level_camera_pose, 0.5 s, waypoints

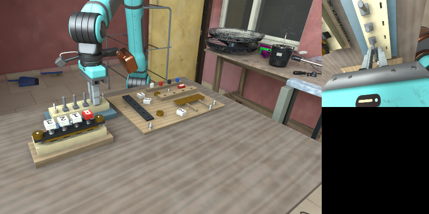R -199 342 681, 0 100 0, -58 0 82, 16. Camera 402, 2 47 88, 100 -5 0
R450586420500600500442500582016

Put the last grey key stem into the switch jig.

R450586420500600500442500582046
